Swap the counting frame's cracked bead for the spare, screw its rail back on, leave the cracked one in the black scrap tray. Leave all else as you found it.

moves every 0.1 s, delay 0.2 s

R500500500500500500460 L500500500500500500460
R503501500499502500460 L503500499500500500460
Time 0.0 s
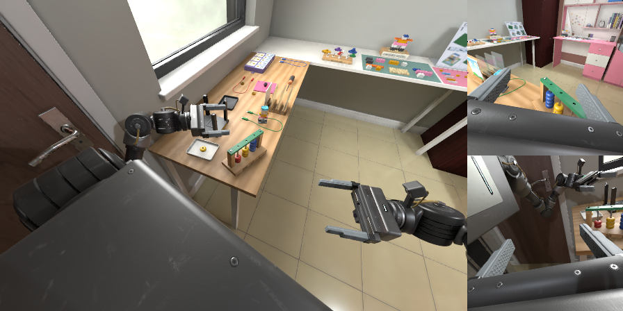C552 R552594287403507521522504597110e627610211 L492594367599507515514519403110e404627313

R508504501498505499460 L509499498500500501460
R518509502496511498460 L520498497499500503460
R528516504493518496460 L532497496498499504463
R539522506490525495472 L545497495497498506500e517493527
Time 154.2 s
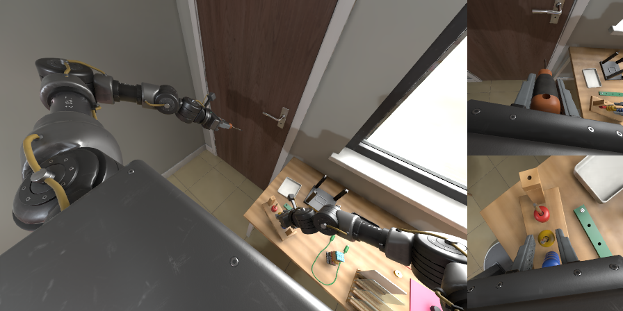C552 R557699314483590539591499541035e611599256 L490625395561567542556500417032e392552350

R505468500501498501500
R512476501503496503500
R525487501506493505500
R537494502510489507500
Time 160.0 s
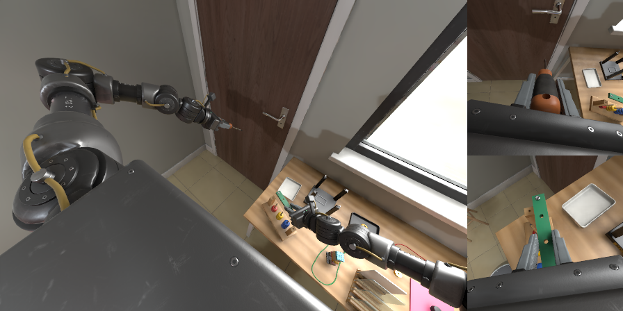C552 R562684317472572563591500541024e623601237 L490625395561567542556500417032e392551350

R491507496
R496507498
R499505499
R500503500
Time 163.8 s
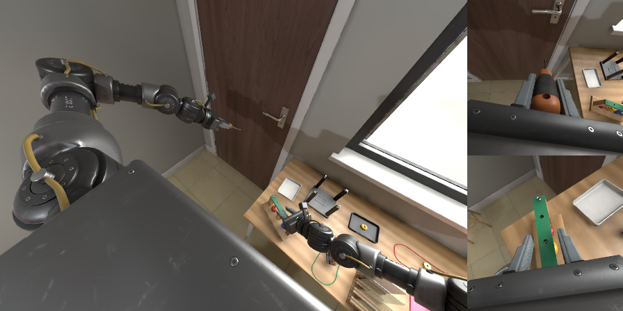C552 R556690315469569566591500542042e620608235 L490625395561567542556500417032e392552351

R502479498 L519507480483482497500
R503479495501500500500 L528511471476475496500
R506486486503500501500 L535513465471468495500e549499529
R511496478505500503500 L537514462469464495500
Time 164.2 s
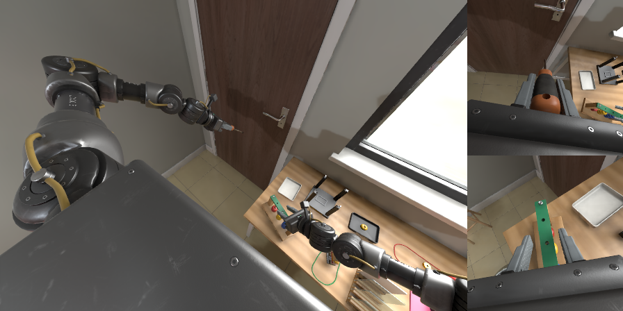C552 R557685314470569566591500542045e622605234 L493626392558570541565490425032e396551353

R515504468507500504500e512506463 L537514461469462495500
R518506461509500505500 L536514461471461496500
R520507456510501505500 L535514462473460497500
R520507456510501505500 L536513461474458499500
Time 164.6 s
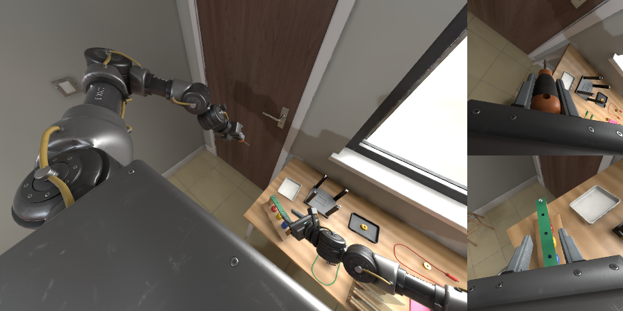C552 R560682307468564570591500542045e626605225 L507632378546582534588463471032e417550364

R519506458510500504500 L538514459474455500500e583494505
R515505467508500503500 L539515457475451501500e585496498
R511504477505500502500 L541516455476447503500
R505502489503500502500 L542516455479445505500e585505483
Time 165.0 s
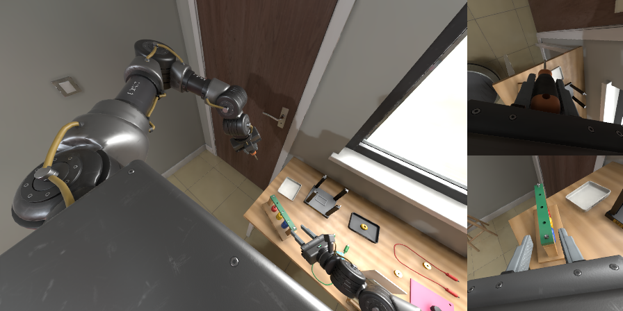C552 R567685291465552578591500541045e629608206 L521637363531592524586462534032e448548369

L543514454481444506500e579510478
L539514457485448507500e568513476
L534512461487454507500e555515476
L525510471491465506500e540511480
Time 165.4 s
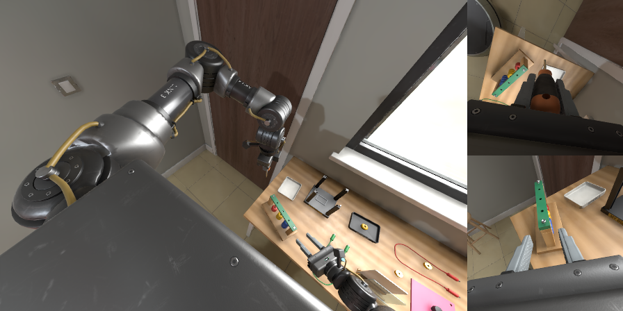C552 R570685284464547580591500541045e629608200 L537643345512599512539484591032e480549363

L517504481494477503500e524504487
L508502491497488501500e511502494
L503500497
hold
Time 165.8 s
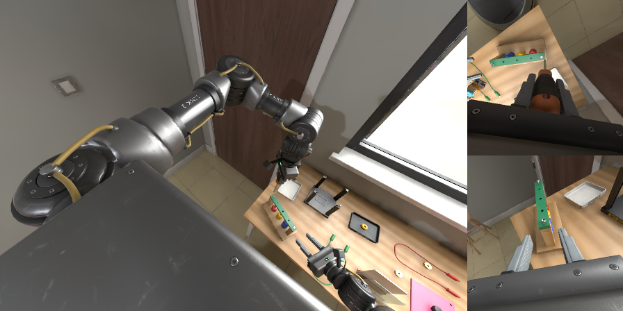C552 R570685284463547580591500541045e629608200 L548647333500600501491499600032e497553355

hold
hold
hold
R499504501
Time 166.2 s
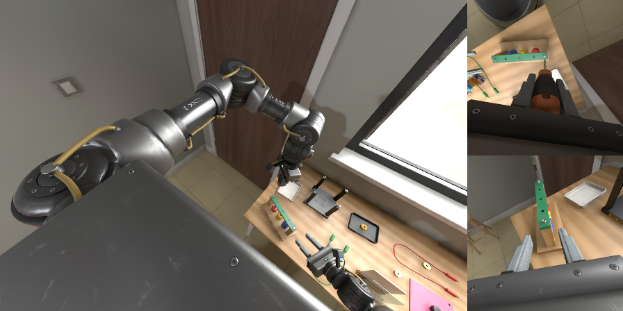C552 R570686284463547580591500541045e629609200 L549648332500600500487500599032e499555354

R497510504
R495519509 L499500500
R495525512
R493526513
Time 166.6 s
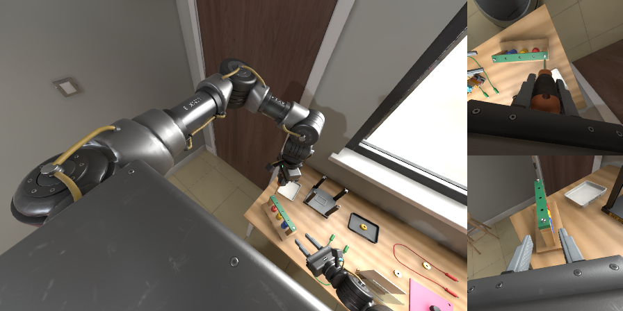C552 R570688285463547580591500541045e628610201 L549648332500600500487500599032e498554355

R493522514
R492517515
R493512516501500499500
R493509514
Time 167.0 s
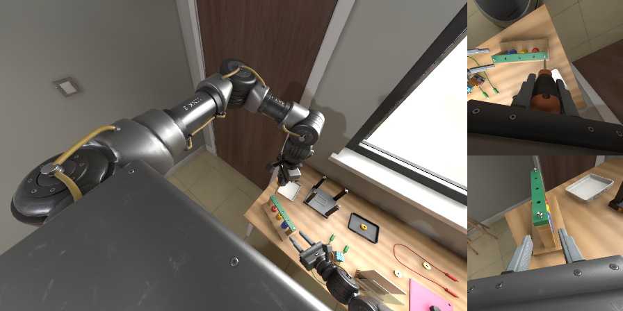C552 R567697290463547580591500542045e622616206 L549648332500600500487500599032e498555355

R494507512500500500500
hold
hold
R500500500
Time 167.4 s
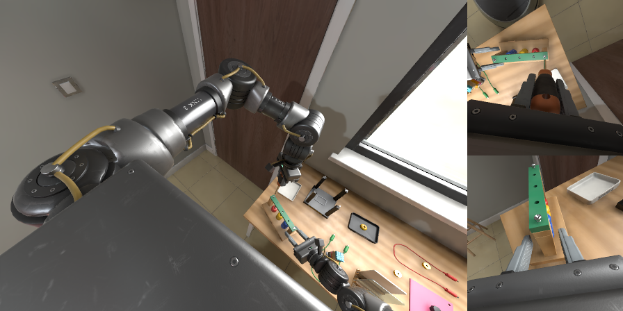C552 R565701296463547580591500542045e617620210 L549648332500600500487500599032e498555355

hold
hold
R500500500500500500493
hold
hold
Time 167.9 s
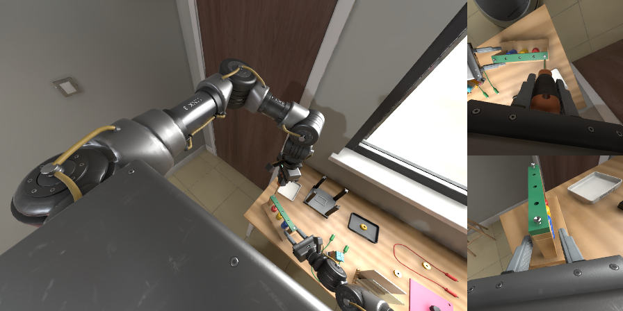C552 R564702297463547580591500542045e617621211 L549648332500600500487500599032e498555355

R500500499500500500493
hold
R500499500500500500493
hold
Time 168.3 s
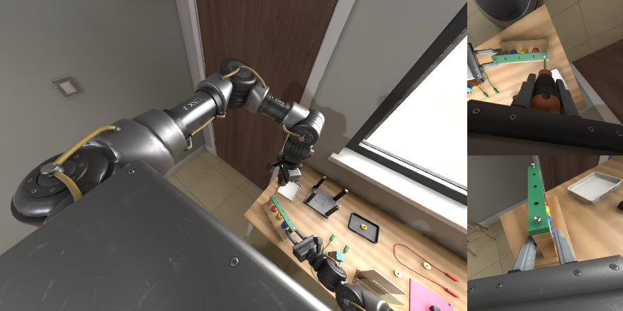C552 R564702297463547580591500542031e617621211 L549648332500600500487500599032e498555355

R500499500500500500493
hold
hold
R500500500500500500504
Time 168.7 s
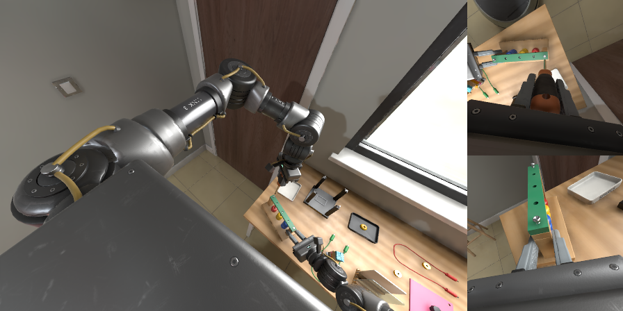C552 R564702296463547580591500542024e617620211 L549648332500600500487500599032e498555355

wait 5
L499504499
L499508499
L499511499
L499511499
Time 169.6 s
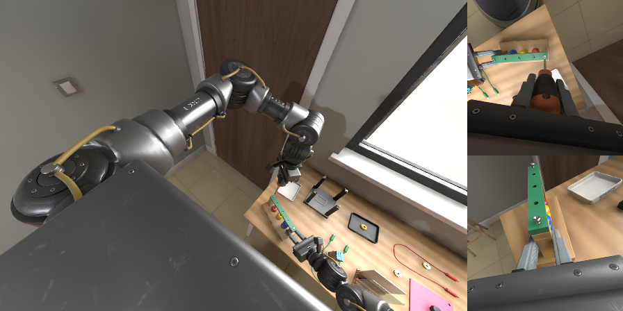C552 R565702296463547580591500542024e617620211 L548649332500600500487500599032e498555355

L499510499
L499509500
L500507500
L500506500500503501500
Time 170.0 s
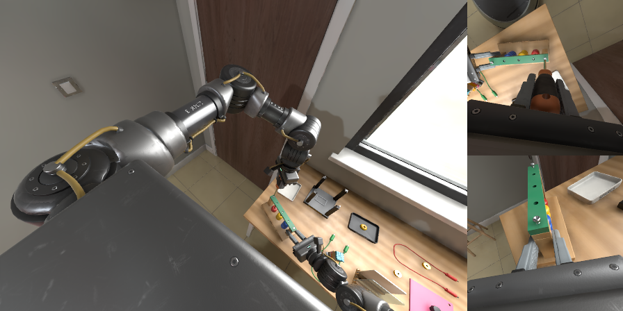C552 R565702296463547580591500542024e617621211 L548653332500600500487500599032e498558354

L500504500500517501500
L500502500500533500500
L499502500500544500500
L499503501500547500500e505490498
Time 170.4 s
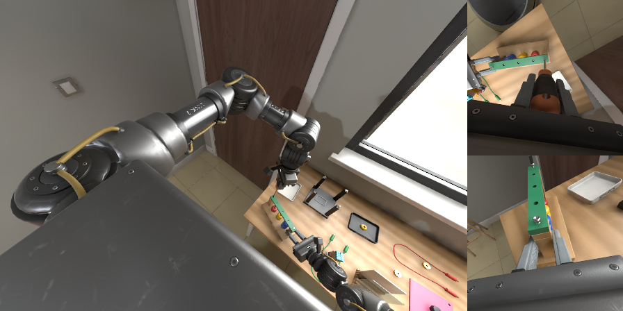C552 R565702297463547580591500542024e617621211 L548655332499600500501500600032e499559354

L500503501500547500500
L500503501500546500500
L500503500501547500500
L500503500501547500500e507489495
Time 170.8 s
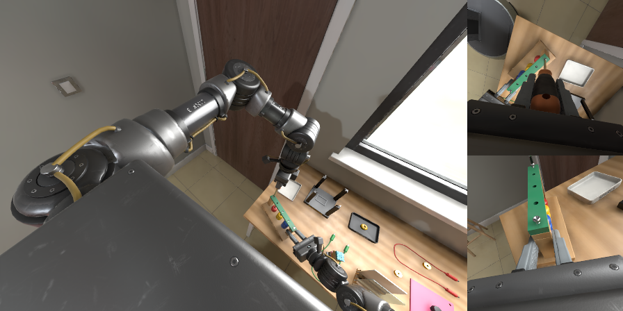C552 R565701297463547580591500541024e617620211 L548655332500600500559500581032e500555354

L500504500501547500500
L500504501500548500500
L500504501500552500500
L501504501500556500500e508487494
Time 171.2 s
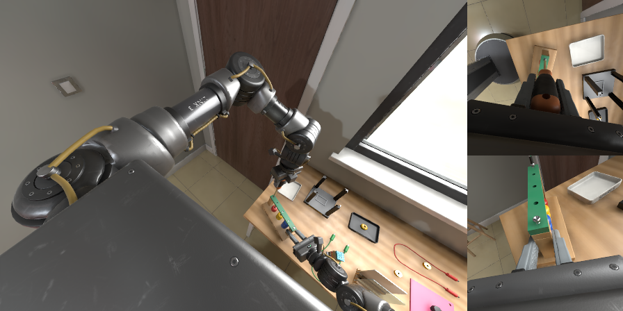C552 R565701297463547580591500541024e617620211 L549655332500600501595500531032e503550352

L501504500501560500500e507491495
L501504500501560500500e504497497
L501504500500560500500e499505501
Re502499503 L500504501500560499500
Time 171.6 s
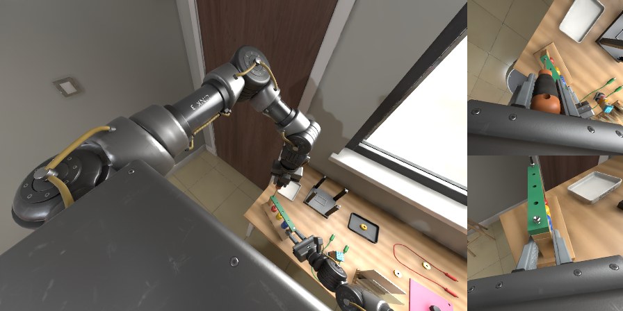C552 R565702297464547580591500541024e617621211 L549656332500600500590500457032e505547350

L500504500500561499500e499502501
L500504500500561499500e500502500
L500504499500561500500e499505501
L500504500500560500500e500504500
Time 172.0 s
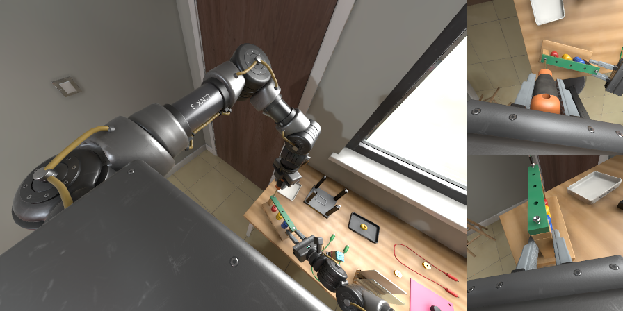C552 R565701297464547580591500541024e618620212 L549655332500600500532500405032e505546350

L500504500500560500500e499504501
L500504500500560499500e500503500
L499504499500560499500e499503501
L500504499500560500500e499503502
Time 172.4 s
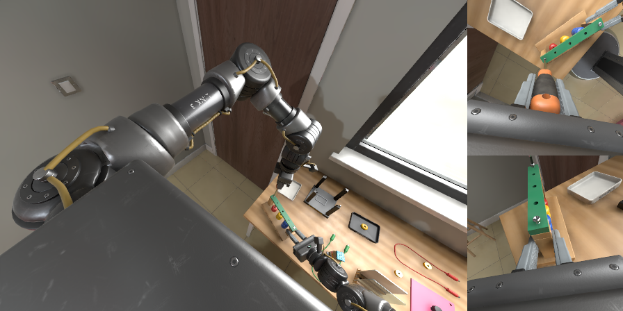C552 R565700297464547580591500541024e618619212 L549654332500600500453500412032e505545350

L500504500499560500500e500504500
L500503500499556500500e501498499
L499499500
L500495499500503499500
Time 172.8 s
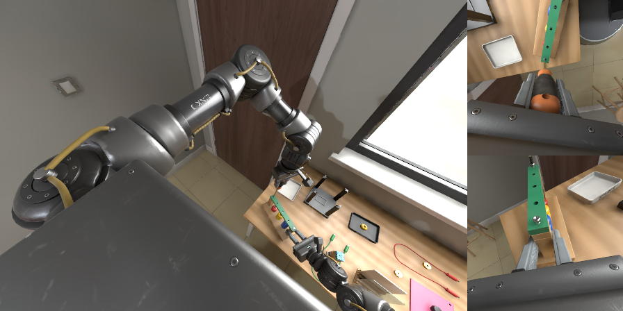C552 R565701297464547580591500541024e618619212 L549654332500600500404499472032e505545350

L500494500500470500500
L501496500500448500500
L500499500500437500500
L501499501500435500500
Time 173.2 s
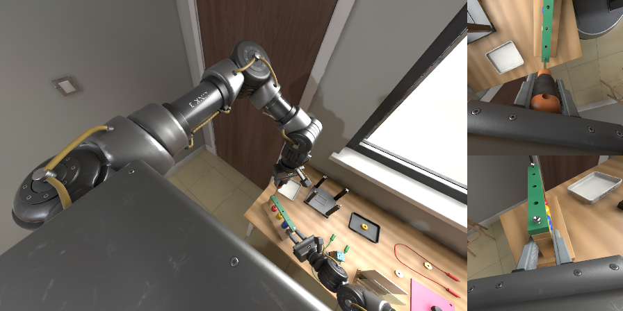C552 R565700296463547580591500541024e618619212 L549653331500600500406500466032e504544350

L500500501500434500500e494513505
L500500501500434500500
L500500500500434500500
L500500501500434500500
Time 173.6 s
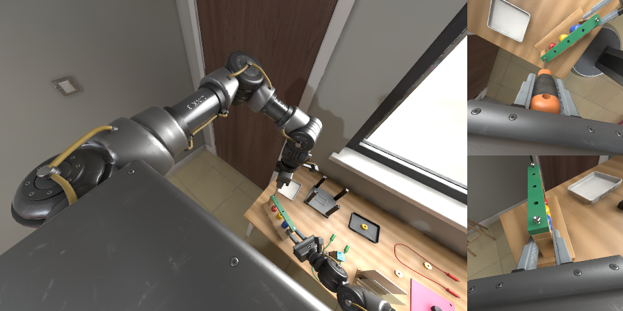C552 R565701296463547580591500542024e618620212 L549653332500600500466500406032e502550352

L499500501500434500500e497510502
L499500501500435500500
L499499500500434500500
L499500500500434500500e495513502
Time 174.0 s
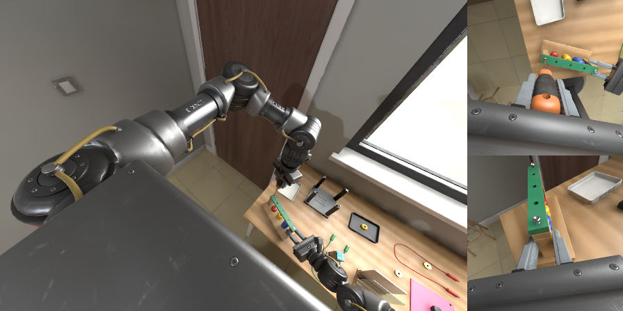C552 R565701296463547580591500542024e618620212 L549653332500600500551500414032e499556354

L499500500501434500500e499503500
L499500500500433500500e500501500
L499499499500434500500e502496499
L499500500500434500500
